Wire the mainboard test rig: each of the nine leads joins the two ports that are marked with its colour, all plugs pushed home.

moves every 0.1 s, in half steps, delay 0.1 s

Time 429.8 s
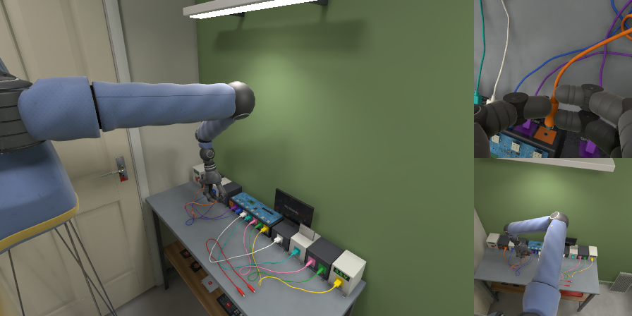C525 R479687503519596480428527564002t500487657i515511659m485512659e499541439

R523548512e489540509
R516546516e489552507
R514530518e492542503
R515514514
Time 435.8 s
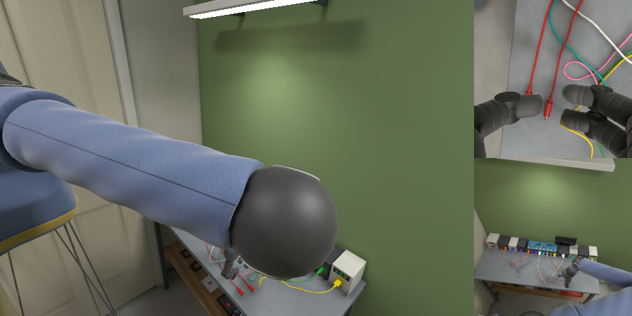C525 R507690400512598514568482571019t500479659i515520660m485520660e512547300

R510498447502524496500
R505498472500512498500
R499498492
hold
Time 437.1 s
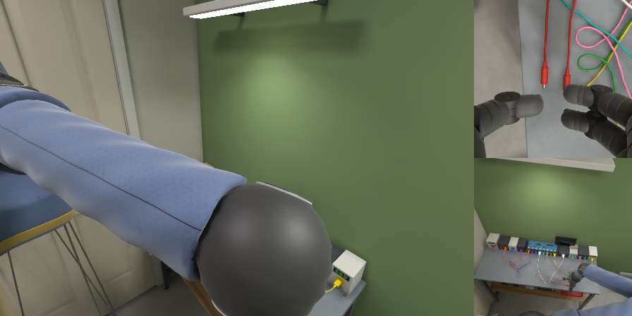C525 R509690390516598513578480560019t500479659i515520660m485520660e505545287

R510516515489498513500
R512522519486498517500
R514524522484498518500
R514524520484496518500
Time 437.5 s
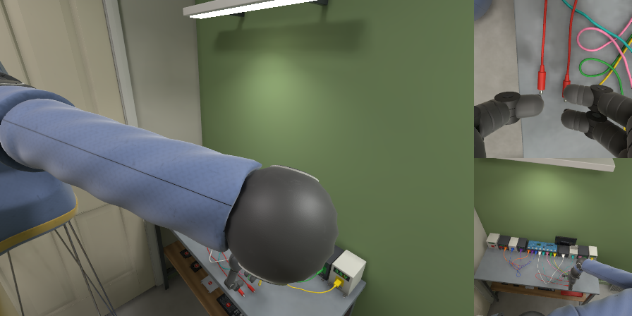C525 R511695393505600505578493562019t500479659i515520660m485520660e511546298

R514524520484496516500
R512526517484498516500
R509530513489498513500
R505532509493498509500
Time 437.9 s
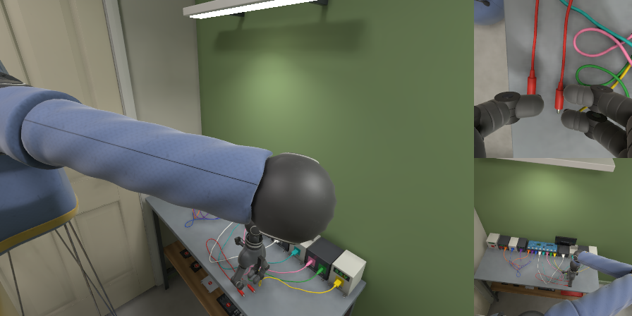C525 R514701397492599494577510563019t500479659i515520660m485520660e517549314

R500530504496500504500
R498522502
R498512500
hold
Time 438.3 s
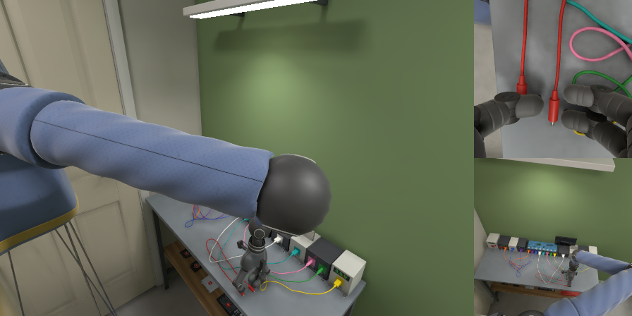C525 R515707398489599491576514563019t500479659i515520660m485520660e519553321

hold
Rt500505500i500496501m500496501
Rt500506499m500495500
Rt500505500i500495500m500495500
Rt500504500i500495500m500495500
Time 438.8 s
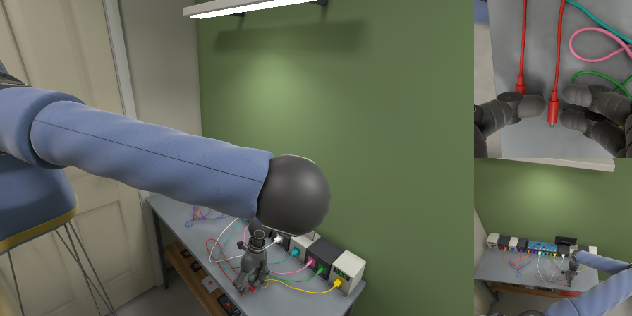C525 R515708398490599491576514563013t500482659i515517660m485517660e519553322

R496498498i500495500m500495500
Rt500503500i500495500m500495500
Rt500504500i500495500m500495500
Rt500499499i500495500m500500499
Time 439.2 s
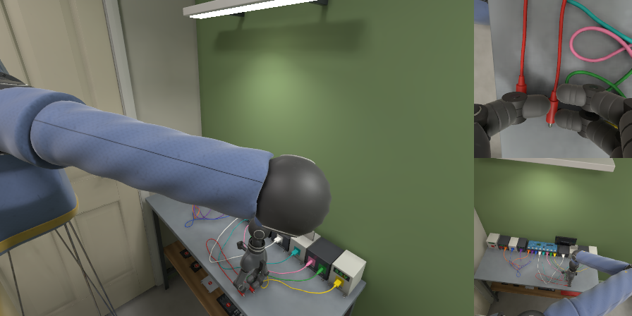C525 R515708397490599491576514563004t500486659i515512660m485512661e519553321

Rt500504497i500497498m500496497
Rt500512492i500490494m500489494
Rt500520487i500486490m500483490
Rt500522485i500484489m500481489
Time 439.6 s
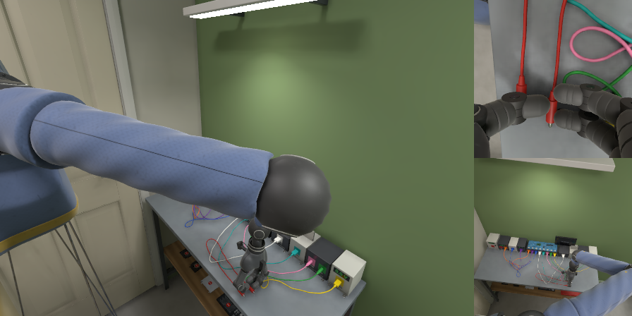C525 R515708397490599491576514563003t500485659i515510660m485512660e519553321

hold
Ri500483489
hold
hold
hold
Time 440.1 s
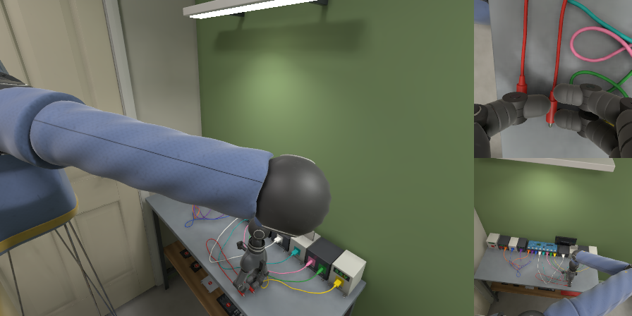C525 R515708397490599491576514563003t500486660i515510660m485512660e519553321

hold
R498486500
R498476500
R498466500500496500500e501482494
R498456500500494498500
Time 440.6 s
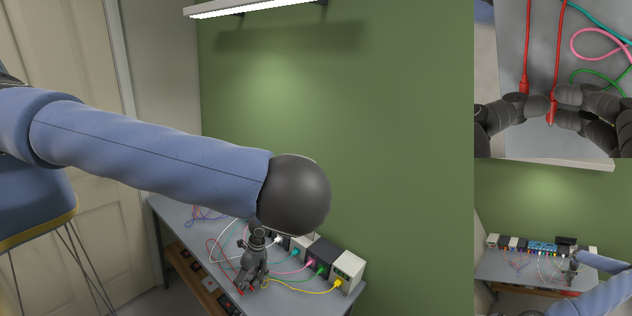C525 R515705397490599491576514564003t500486660i515510660m485512660e519552320

R496436502502486498500
R496422502504478496500
R494414503505476494500
R487412511503476494500e495466475
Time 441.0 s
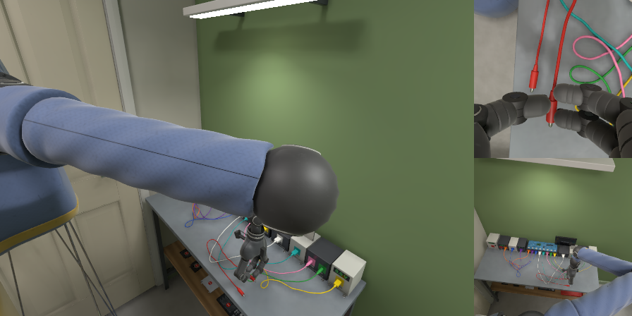C525 R515691398493600493568510573003t500486660i515510660m485512660e518546315

R475414526503476494500
R465420543501478494500
R454430558501482494500
R447436567501484494500
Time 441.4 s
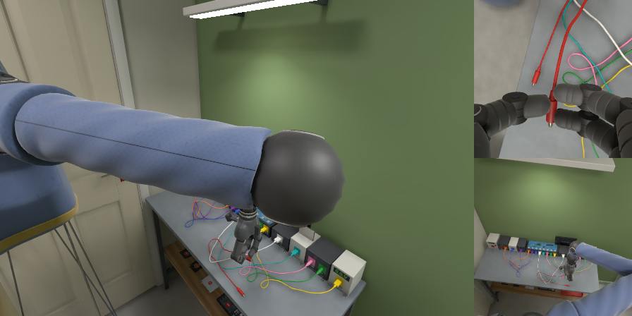C525 R510673405499600495555505583003t500486660i515510660m485512660e517540312

R440442572501486494500e521480569
R436446576501488494500
R436448578501488494500
R435448580501488492500
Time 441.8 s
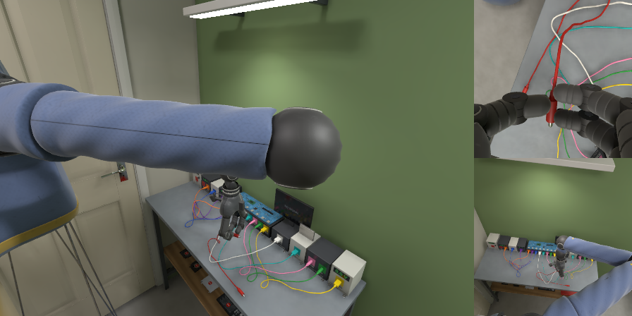C525 R497661420505600496546502589003t500486660i515510660m485512660e521536327

R436450578501488492500e515480604
R436448578501488494500e509468606
R436450578501488494500e504444615
R438452574501488494500e496418618
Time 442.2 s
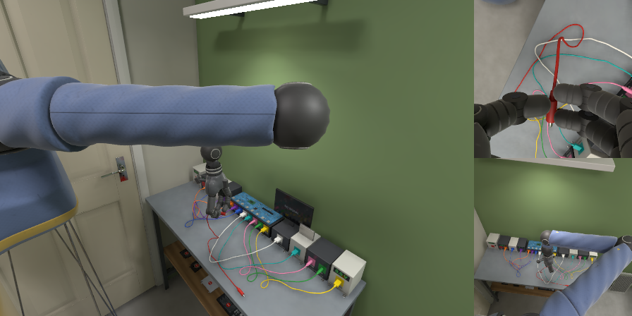C525 R482650440511599497537498593003t500486660i515510660m485512660e525527357

R438446576503488494500e486418619
R436450574503488494500e483448607
R438450574503488494500e477448602
R440450574503488494500e465426609
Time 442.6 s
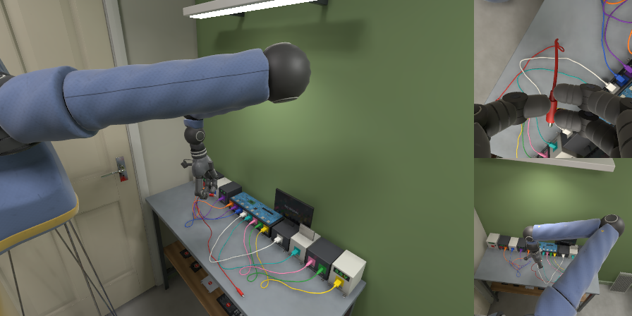C525 R471640455516599500529495596003t500486660i515510660m485512660e522515377

R438450576503488494500e461434605
R436448578503488494500e460450596
R436448578503488492500e448434599
R436448576505488492500e440426592
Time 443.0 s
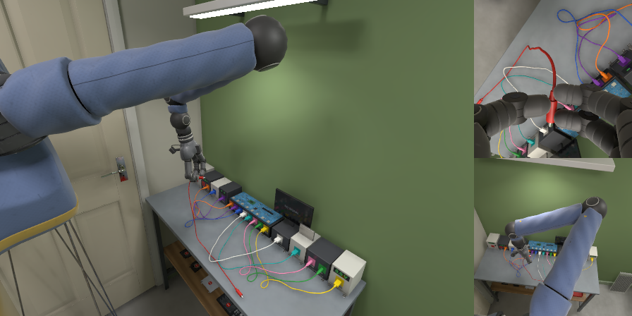C525 R458630472520598503520492598003t500486660i515510660m485512660e514500402

R436446578505486494500e433424584
R436448578505486494500e428420577
R438448576505488494500e431436569
R438448576505488494500e439460562
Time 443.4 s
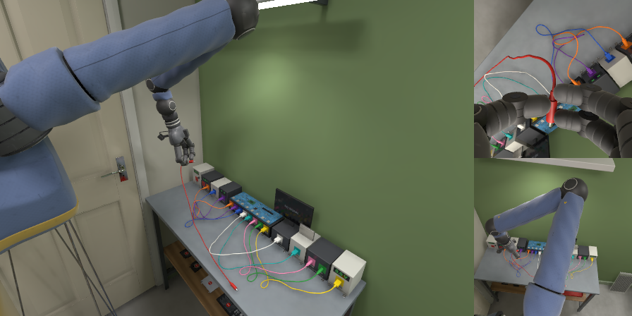C525 R445619489525596509510489599003t500486660i515510660m485512660e498482423

R438450578505486494500e442468558
R438450578505486494500e440470556
R436450576505488494500e438470552
R436448576505488494500e419444548
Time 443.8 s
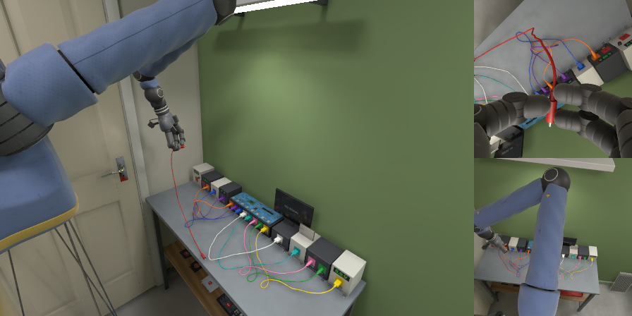C525 R432608506528595514500486599003t500486660i515510660m485512660e483473437

R436448578505486494500e411436543
R436446578507486495500e424456538
R436450576507486495500e436476536
R440450576505486494500e440482534
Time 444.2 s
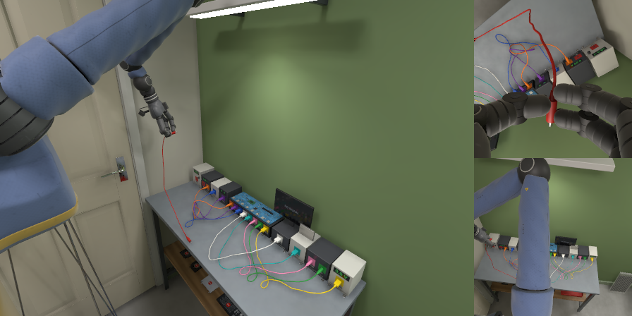C525 R418597523531593520490483598003t500486660i515510660m485512660e464461447

R440452576505488494500e440486534
R442454572507488495500e445486530
R450462557506488497500e455490524
R464470538504492496500
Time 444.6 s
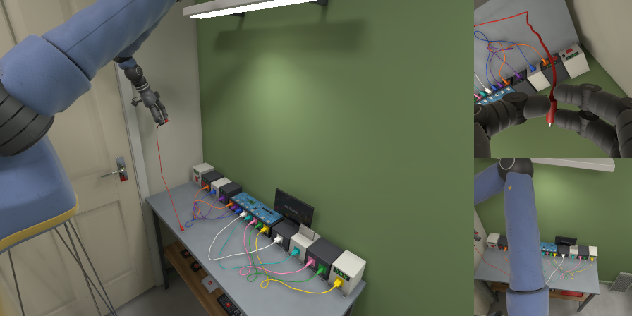C525 R407587540532591526480480596003t500486660i515510660m485512660e450456455

R480484520
hold
R498498500
hold
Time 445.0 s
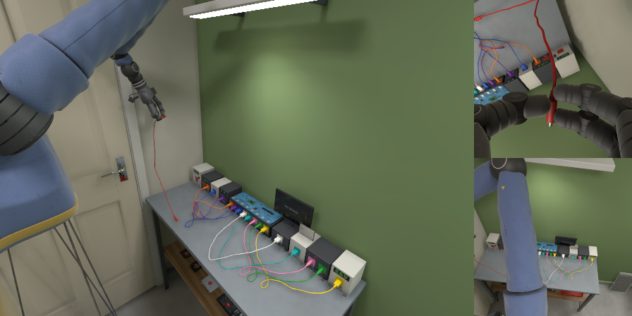C525 R403585544533590527477479595003t500486660i515510660m485512660e445455457

hold
hold
hold
hold
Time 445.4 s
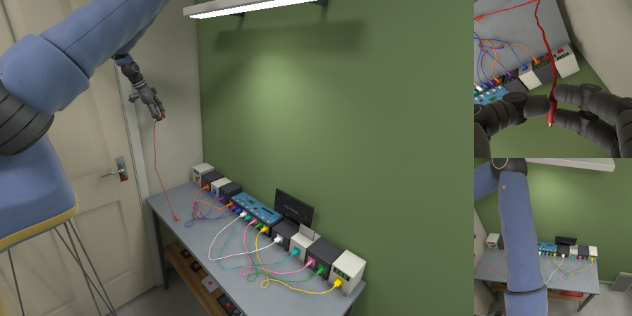C525 R403585544533590528477479595003t500486660i515510660m485512660e446455457

hold
R496520504498496502500
R493546505495490506500
R493572509493486509500e526554523
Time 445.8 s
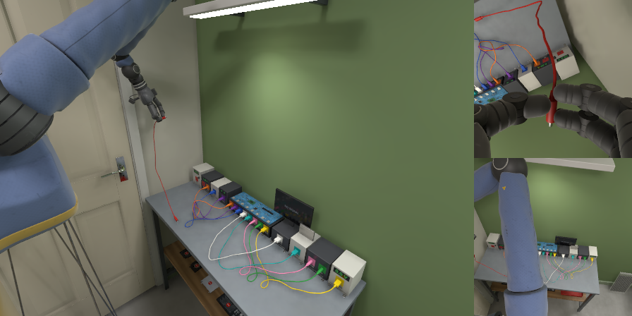C525 R403588544531591527475480595003t500486660i515510660m485512660e446456457

R491590513491482511500e527564527
R489600513489480511500e529576531
R489602513489480511500e527582533
R492602515487480511500e525582531
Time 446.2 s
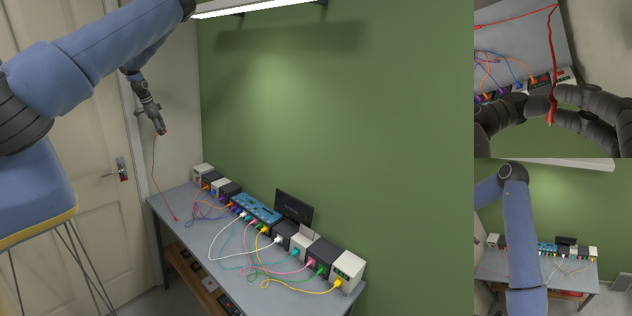C525 R401608547521595523464485592003t500486660i515510660m485512660e451469463

R498602518487480511500e521584530
R506600523487478509500e517582528
R513600526487478509500e511580527
R519598528487480509500e505582529
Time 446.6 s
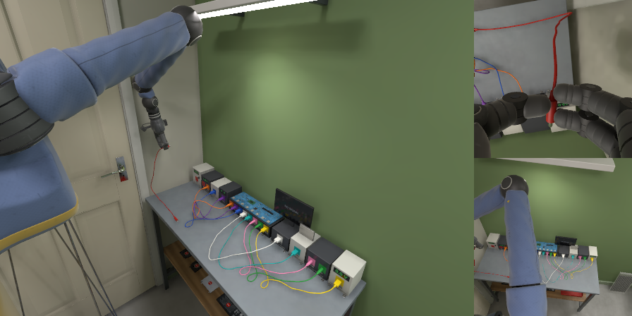C525 R402631551511598515451492587003t500486660i515510660m485512660e455486470

R523598531487480507500e497580530
R523598533489480507500e491582531
R525596535489482505500e497596526
R529594535492486503500e502614522
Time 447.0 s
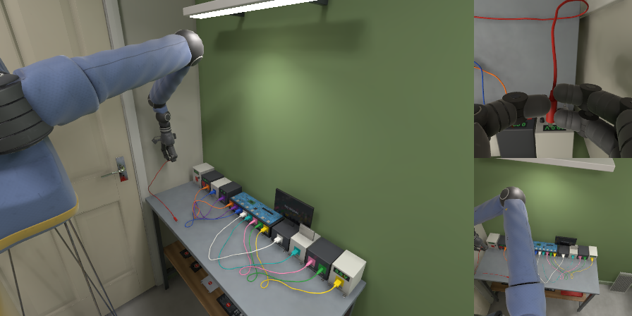C525 R408656559503600505437498578003t500486660i515510660m485512660e454508478

R532592538494490501500e502626518
R534588540498494500500e499618514
R534584538e495612512
R533574534e487592509
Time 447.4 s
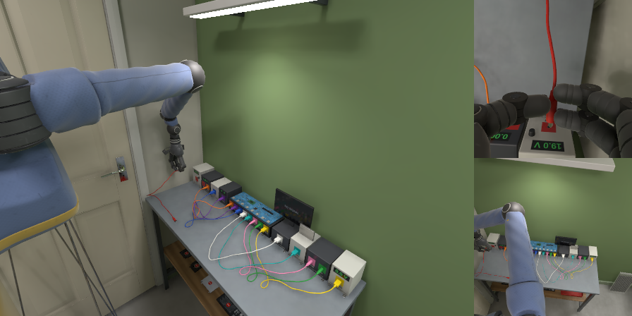C525 R415674566502600501433500575003t500486660i515510660m485512660e454527480

R529566529
R524558525e479570510
R520552522e484576502
R520548518
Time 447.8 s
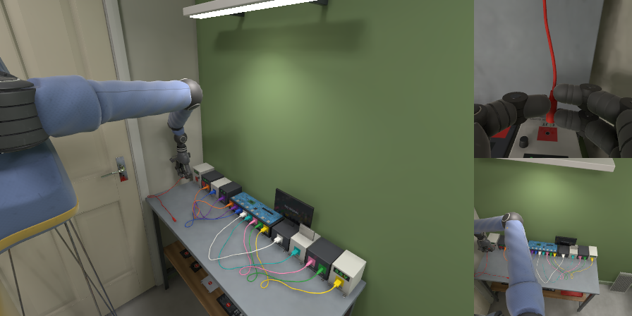C525 R421689573502600501433500575003t500486660i515510660m485512660e451544482

R518546516
R518528516
R515514514e481534506
R509502509e490524501
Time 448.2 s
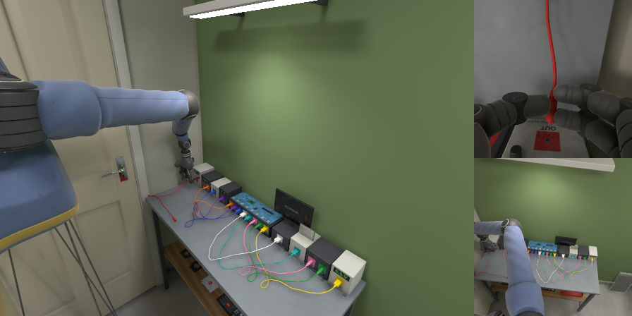C525 R426698577502600502433500575003t500486660i515510660m485512660e447556483

hold
hold
hold
hold
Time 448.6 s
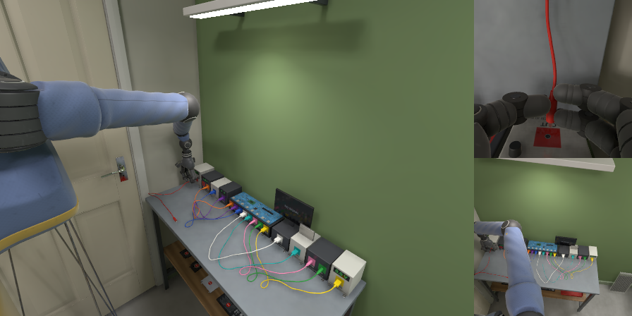C525 R427698577502600502434500575003t500486660i515510660m485512660e447557483

hold
hold
R500498498
hold
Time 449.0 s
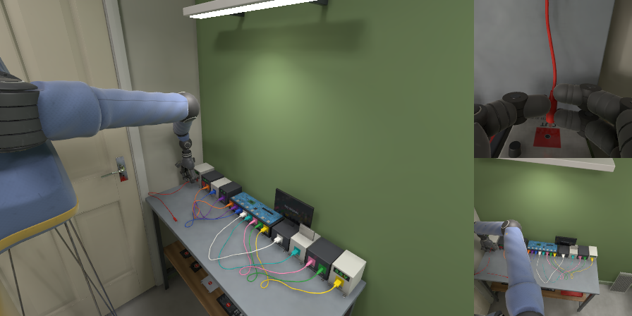C525 R427698577502600502434500575003t500486660i515510660m485512660e447557483

hold
hold
R504498502498500502500
R509498507
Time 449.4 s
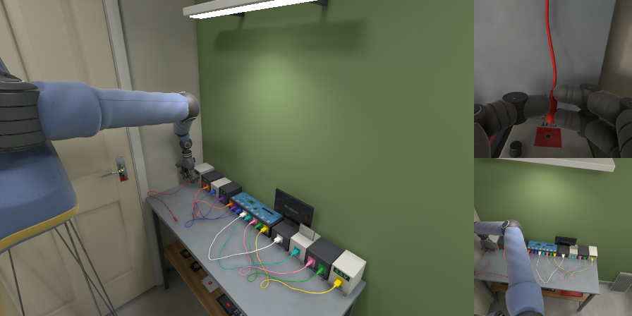C525 R427698577502600501434500575003t500486660i515510660m485512660e446557483

R509498509
R509498507500502500500e485522505
R509496507e488526501
R508496505500500500500e485524505
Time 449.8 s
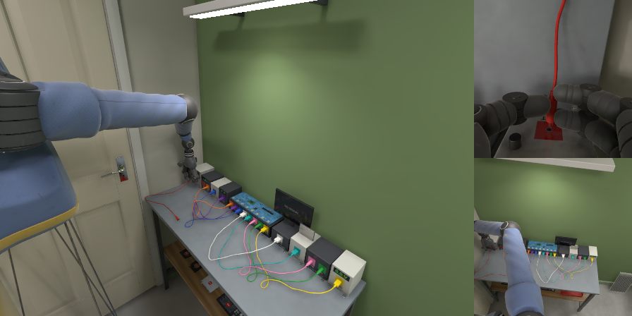C525 R429698579501600501434500575003t500486660i515510660m485512660e445559483

R508498505
R506498505
R506498505
hold
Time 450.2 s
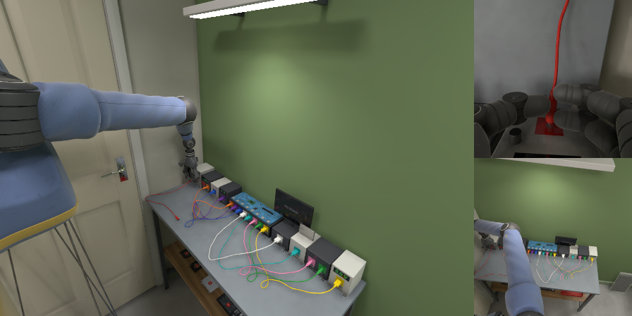C525 R430698580501600501434500575003t500486660i515510661m485512660e444561483

hold
R508498503
R508500501
R504500500
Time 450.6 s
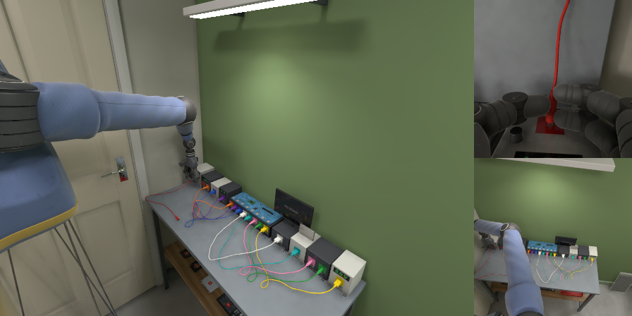C525 R431698580501600501434500575003t500486660i515510661m485512660e444561483

R502500502
R502498504
R501496506
R504494504
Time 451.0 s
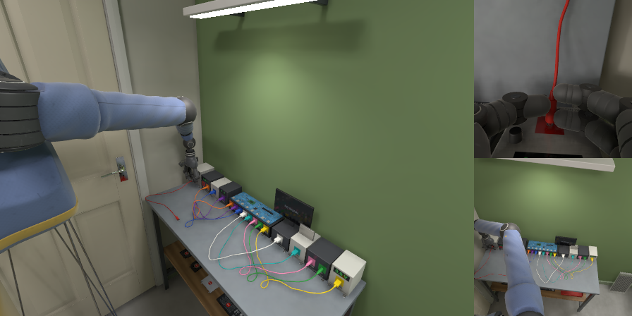C525 R431698580501600501434500575003t500486660i515509661m485512660e444561483

hold
R506496503
hold
hold
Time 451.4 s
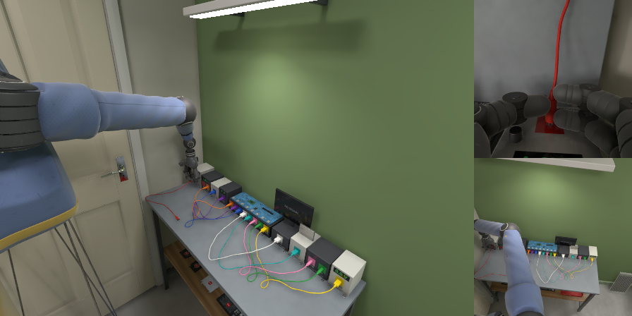C525 R431698580501600501434500575002t500486660i515509661m485512660e444561483

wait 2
R507496507500500500500
R511496509498500502500
R513496511498500502500
R511494511498500502500
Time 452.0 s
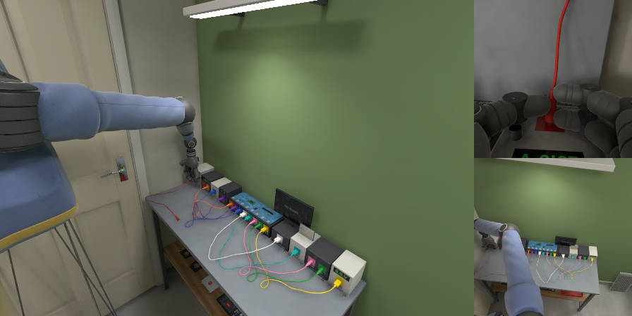C525 R431698581500600500434500575002t500486660i515509661m485512660e442562484

hold
hold
R511494507498500502500
R511494507496500504500
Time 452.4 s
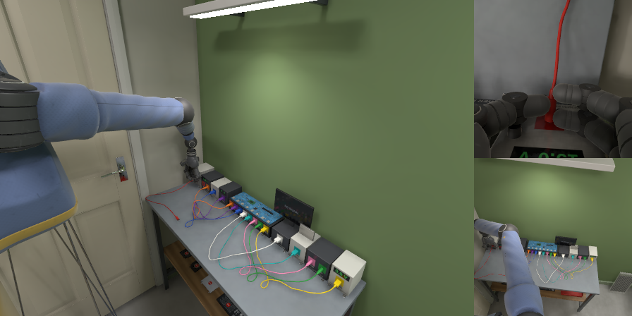C525 R432698581499600500433500574002t500485660i515509661m485511660e441562484

hold
R511494507495502506500
R511494507493502505500
R511494507493502505500
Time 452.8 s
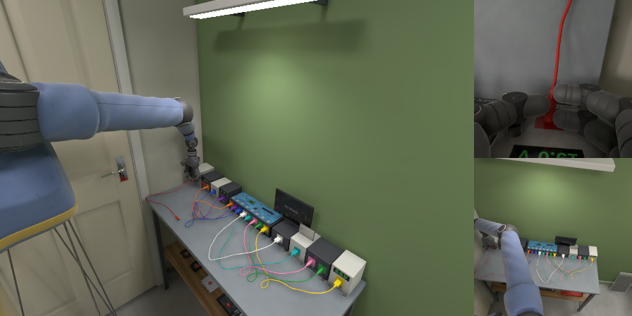C525 R432698581498600499432500573002t500485660i515509661m485511660e441563484

Rt500523483m500482489
hold
hold
R506496503498502502500
